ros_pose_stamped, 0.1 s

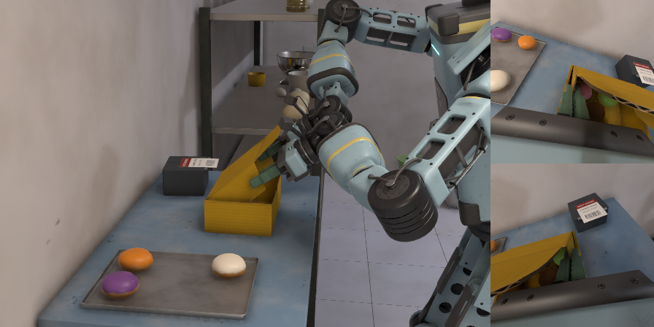R 514 20 129, 83 3 -55, 1 -100 -4, 2. L 498 206 127, 83 8 -56, 11 -99 3, 3. Base. Camera 276 1469 589, 18 -93 -31, -98 -19 0
right_pose: {position: {x: 0.5140, y: 0.0199, z: 0.1286}, orientation: {x: -0.881, y: 0.005, z: -0.473, w: 0.021}}
right_gripper: {position: 0.0020}
left_pose: {position: {x: 0.4983, y: 0.2060, z: 0.1268}, orientation: {x: -0.881, y: -0.058, z: -0.470, w: 0.012}}
left_gripper: {position: 0.0033}
base: {forward: 0.0000, left: 0.0000, turn_left: 0.000}

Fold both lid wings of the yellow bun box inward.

right_pose: {position: {x: 0.5044, y: 0.0230, z: 0.1062}, orientation: {x: -0.848, y: -0.002, z: -0.530, w: 0.029}}
right_gripper: {position: 0.0046}
left_pose: {position: {x: 0.4909, y: 0.2027, z: 0.1052}, orientation: {x: -0.842, y: -0.044, z: -0.538, w: 0.017}}
left_gripper: {position: 0.0051}
base: {forward: 0.0001, left: -0.0001, turn_left: 0.000}
